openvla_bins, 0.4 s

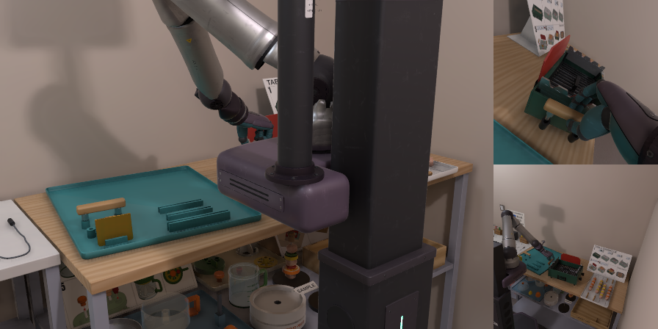R 21 -38 1413, 8 85 52, 76 -39 52, 17, tips 15 32 124, 23 63 125, 7 63 125, -10 42 56, -22 42 51. Base. Camera 520, -1 -96 -29

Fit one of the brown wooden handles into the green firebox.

129 130 128 130 126 128 5 128 128 128 128 128 128 128 128 128 128 128 128 128 128 128 128 128 128
